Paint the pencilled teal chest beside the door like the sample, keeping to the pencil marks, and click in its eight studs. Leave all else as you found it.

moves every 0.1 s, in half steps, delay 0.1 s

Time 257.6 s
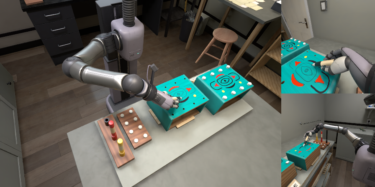C554 R541629341558566548564501423012t512527605i519552605m505551605r492536547e435618371

R521500515
R523500519
R521500520
R521500522
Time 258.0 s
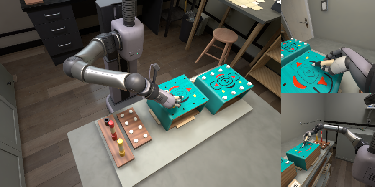C554 R544630343558566548564500423012t512527605i519552605m505550605r492536547e437617370

R518500522
R516500523
R512500523
R507500524
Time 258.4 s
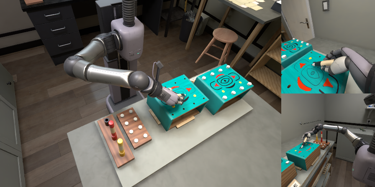C554 R547630346558566548564501423012t512527605i519552605m505550605r491536547e438616370

R504500526
R498500524
R495500526
R492500526
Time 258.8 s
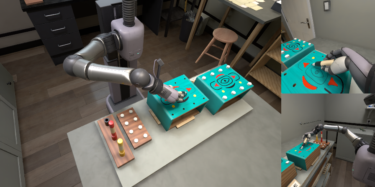C554 R548630350558566548564500423012t512527605i519552605m505551605r491536547e437615371

R490498525
R489498523
R487498522
R485500518
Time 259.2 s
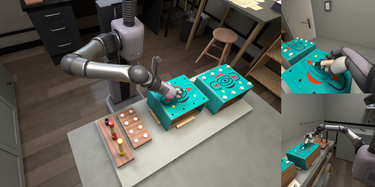C554 R546630353558566548564500423012t512527605i519552605m505551605r491536547e435614372

R485500514
R485500509
R482498504
R478498499
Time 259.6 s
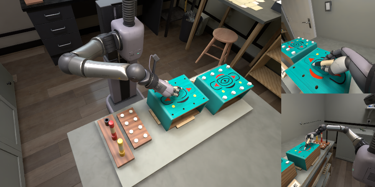C554 R543630356558566548564500423012t512527605i519552605m505550605r491536547e432614373

R478498495e483514503
R477500493
R478500490
R478498490
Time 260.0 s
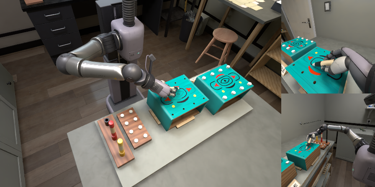C554 R540630355558566548564500423012t512527605i519552605m505550605r491536547e429616374

R478498487
R478500487
R478500487
R478500487
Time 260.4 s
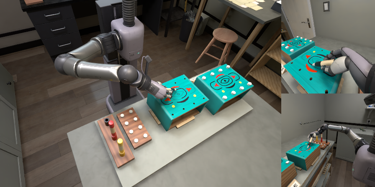C554 R536630353558566548564500423012t512527605i519552605m505550605r491536547e426617374

R479498489
R479498489
R478498487
R478498487
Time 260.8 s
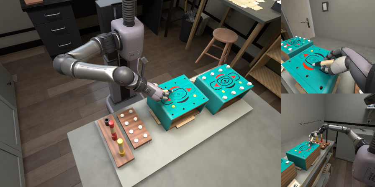C554 R532630351558566548564500423012t512527605i519552605m505550605r491536547e424618375

R480498486
R483498484
R488500484
R493500485
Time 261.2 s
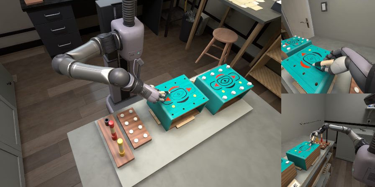C554 R529630348558566548564500423012t512527605i519552605m505550605r491536547e422619376

R498500485
R503498482
R507498481
R511500479
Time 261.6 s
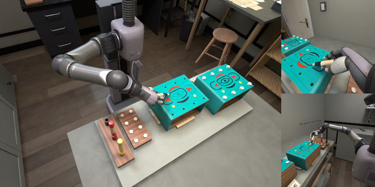C554 R528630345558566548564501423012t512527605i519552605m505550605r491536547e423619376

R514500480
R516500481
R516500483
R517500485
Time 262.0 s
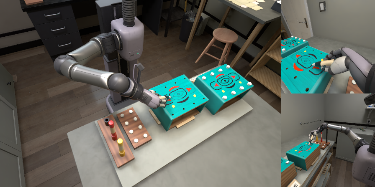C554 R529630342558566548564501423012t512527605i519552605m505550605r491536547e426619374

R519498489
R521498492
R523498495
R525500499
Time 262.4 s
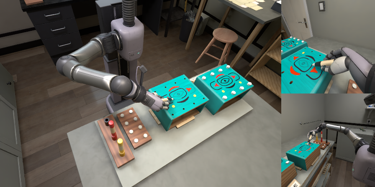C554 R532630339558566549564501423012t512527605i519552605m505550605r491536547e429618373

R525500503
R527500507
R527498509e516504492
R528498511e515504493
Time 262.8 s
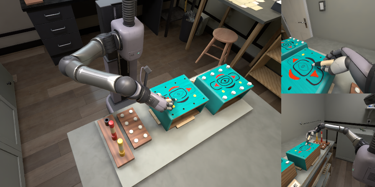C554 R536630339558566548564501423012t512527605i519552605m505550605r491536547e432617372

R527500514e516498495
R523500514e514494496
R520498514
R515494509
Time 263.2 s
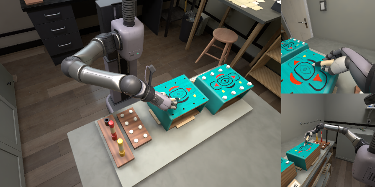C554 R540630340558566548564501423012t512527605i519552605m505550605r491536547e434617371

R512490509
R517488513
R526486519
R541488529
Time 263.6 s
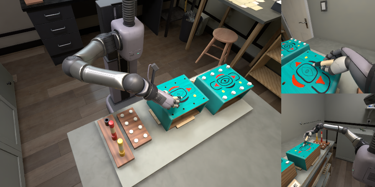C554 R542629342558566548564501423012t512527605i519552605m505550605r492536547e436616371

R551492534
R548498532
R539502525
R524502516
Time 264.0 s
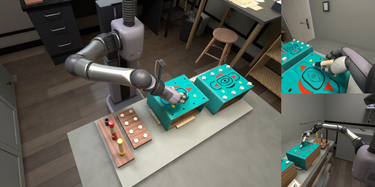C554 R549627346557566548564501423012t512527605i519552605m505550605r492536547e440613370

hold
R506500506
hold
hold
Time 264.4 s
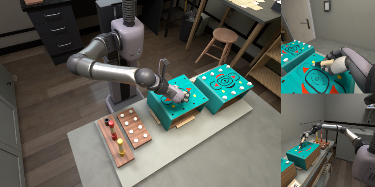C554 R552628348558566548564501423012t512527605i519552605m505550605r492536547e442613370

hold
R502502503t502515496m500493497
R502508503
R501510502
R500508500
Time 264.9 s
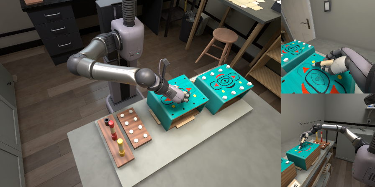C554 R552628348558566548564501423012t512527605i519552605m505550605r492536547e442613370

R505504504
R510502508
R517500513
R523500514e514502496
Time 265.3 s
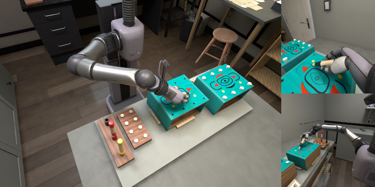C554 R552630348558566548564501423012t512527605i519552605m505550605r492536547e442613370

R523500514
R523500514
R521500515
R519500516
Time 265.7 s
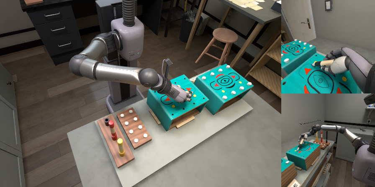C554 R556630350558566548564501423012t512527605i519552605m505550605r492536547e445613369

R516500518
R513500520
R507500524
R506500525
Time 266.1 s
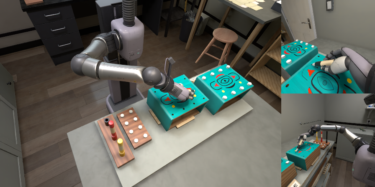C554 R559630352558566548564501423012t512527605i519552605m505550605r491536547e446612369

R502500527
R500500526
R495500526
R492498526
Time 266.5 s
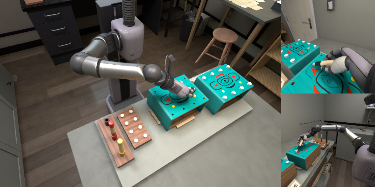C554 R559630356558566548564500423012t512527605i519552605m505550605r491536547e446610370

R487498524
R485498521
R484500519
R482500516
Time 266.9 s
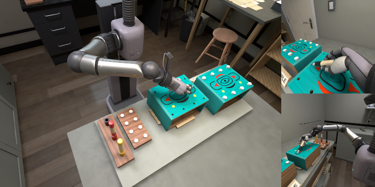C554 R557630359558566548564500423012t512527605i519552605m505550605r491536547e443609371

R481500511
R479498508
R480498503
R481498500
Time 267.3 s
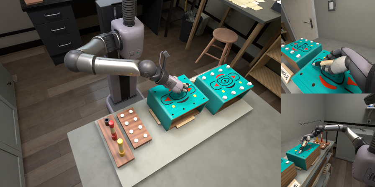C554 R554630361558566548564500423012t512527605i519552605m505550605r491536547e440609372

R481500495
R479500492
R478500490
R479498489
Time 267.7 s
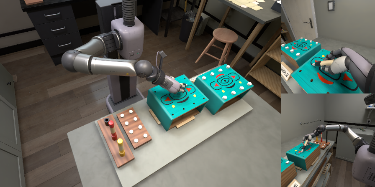C554 R551630361558566548564500423012t512527605i519552605m505550605r491536547e436610372

R482498490
R486498492
R491494496
R497490499e499508498
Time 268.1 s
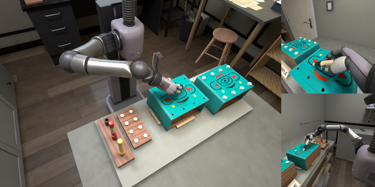C554 R547630359558566548564500423012t512527605i519552605m505550605r491536547e434611373

R503486489e505506497
R505486474
R505490455
R505494443
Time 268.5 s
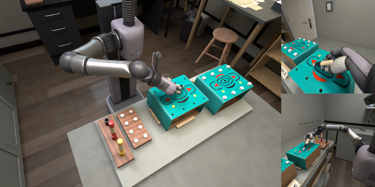C554 R547628357558566548564501423012t512527605i519551605m505550605r492536547e434612372

R504498446
R503502458
R502502476
R501500490t502516494i499491497m499494497
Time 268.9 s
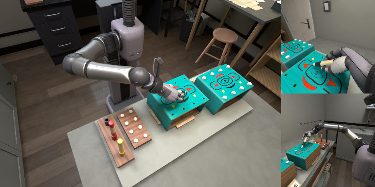C554 R547628348557566548564501423012t512527605i519551605m505550605r492536547e438613371

hold
hold
R501498502
hold
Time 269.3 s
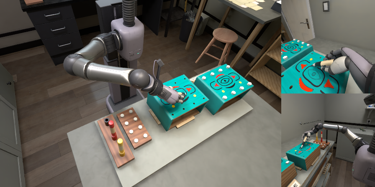C554 R547628346557566548564501423011t512527605i520551605m505550605r492536547e438614371

hold
R484496505
R468494505
R458496507
R458500507
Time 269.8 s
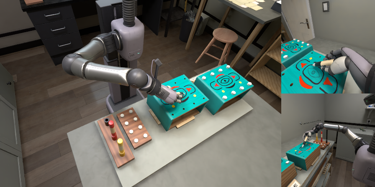C554 R544627346558566548564501423011t512527605i520551605m504550605r492536547e436614371

R473506505
R488510503
R496510500
R498508501
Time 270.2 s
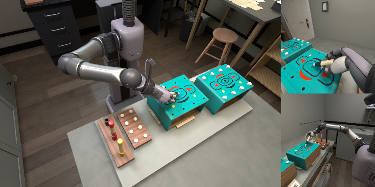C554 R539628347558566548564500423011t512527605i520551605m504550605r492536547e431615373

R499504505
R498502508
R497500511
R494500509
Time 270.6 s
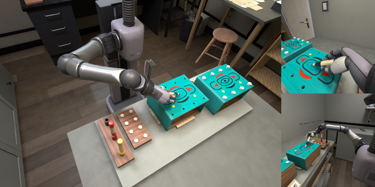C554 R539629347558566548564500423011t512527605i520551605m504550605r492536547e431615373

R493500507
R492500502
R493498500
R494498494
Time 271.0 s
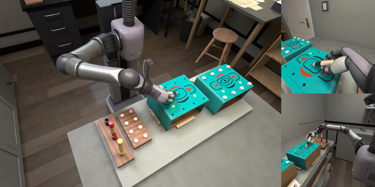C554 R538630348558566548564500423011t512527605i520552605m504550605r492536547e429616373

R498498492
R502500492
R506500494
R509500495
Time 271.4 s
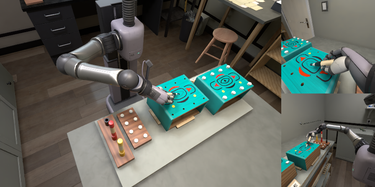C554 R537629347558566548564501423011t512527605i520551605m504550605r492536547e429616373

R511498498
R511498503
R511500507
R509500511
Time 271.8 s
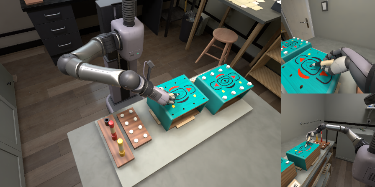C554 R538629346558566548564501423011t512527605i520551605m504550605r492536547e431616373

R500500512
R493498511
R490498506
R493498500
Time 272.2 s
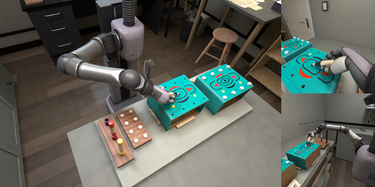C554 R538630347558566548564500423011t512527605i520552605m504550605r492536547e430615373

R498498497
R504500495e502510496
R507500500
R509500504
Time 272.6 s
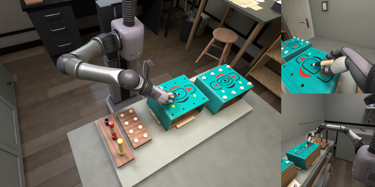C554 R538629347558566548564500423011t512527605i520551605m504550605r492536547e430616373

R505498504
R500498504
R500494504
R499490503
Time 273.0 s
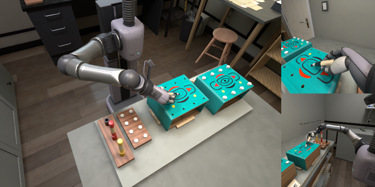C554 R538629347558566548564501423011t512527605i520551605m504550605r492536547e430616373

R488488496
R474490488
R465492484
R466494483
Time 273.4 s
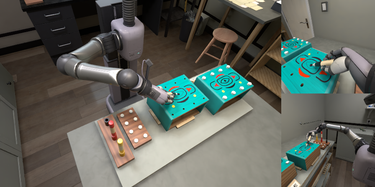C554 R536628346558566548564501423011t512527605i520551605m504550605r492536547e429616373

R477496489
hold
hold
hold
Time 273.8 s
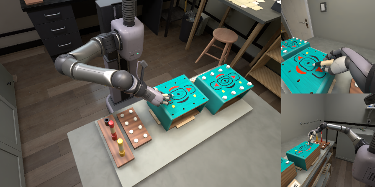C554 R532628344558566548564501423011t512527605i520551605m504550605r492536547e427617374

Ri498490496m501495498
hold
R501498502
hold
R501500502
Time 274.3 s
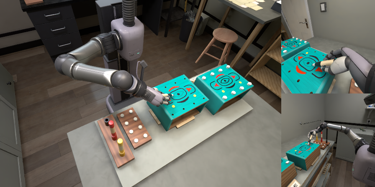C554 R532628344558566548564501423011t512527605i520551605m506550605r492536547e427617374

R501506502
R501510502
R500510500
R502506499
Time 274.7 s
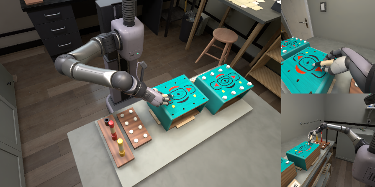C554 R532629343558566548564501423011t512527605i520551605m506550605r492536547e427618374

R504502500
R509500499
R512500500
R514500501
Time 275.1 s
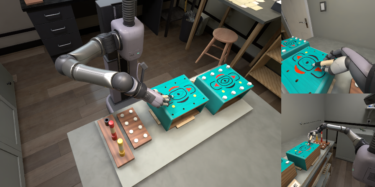C554 R532629343558566548564500423011t512527605i520551605m506550605r492536547e427618374

R520500502
R523500503
R525498503
R525498506
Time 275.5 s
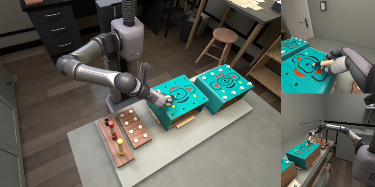C554 R535630343558566548564501423011t512527605i520551605m506550605r492536547e429617373

R526498508
R523498511
R523500514
R522500517
